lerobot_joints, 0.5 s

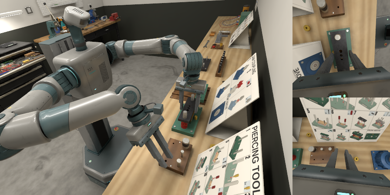R joints 112 54 -103 107 -103 77 64, 695 -349 129, 49 -8 -87, -17 -98 0, 28. L joints 98 8 -88 69 -85 96 -30, 691 -8 81, 0 0 -100, -100 1 0, 63. Torso joints 595. Base. Camera 815 -636 629, -41 70 -59, 89 44 -10
{"right_j1.pos": 111.8, "right_j2.pos": 54.3, "right_j3.pos": -103.0, "right_j4.pos": 107.1, "right_j5.pos": -103.4, "right_j6.pos": 77.0, "right_j7.pos": 64.4, "right_grip.pos": 22, "left_j1.pos": 97.6, "left_j2.pos": 8.4, "left_j3.pos": -87.7, "left_j4.pos": 68.9, "left_j5.pos": -84.5, "left_j6.pos": 95.9, "left_j7.pos": -29.8, "left_grip.pos": 49, "t1.pos": 595.4, "forward.pos": 0.0, "left.pos": 0.0, "turn_left.pos": 0.0}

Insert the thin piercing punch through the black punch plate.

{"right_j1.pos": 110.0, "right_j2.pos": 47.2, "right_j3.pos": -102.2, "right_j4.pos": 105.2, "right_j5.pos": -103.7, "right_j6.pos": 74.3, "right_j7.pos": 64.1, "right_grip.pos": 22, "left_j1.pos": 102.0, "left_j2.pos": 10.8, "left_j3.pos": -85.0, "left_j4.pos": 69.0, "left_j5.pos": -81.5, "left_j6.pos": 99.1, "left_j7.pos": -28.0, "left_grip.pos": 49, "t1.pos": 594.6, "forward.pos": -0.1, "left.pos": 0.1, "turn_left.pos": 0.0}
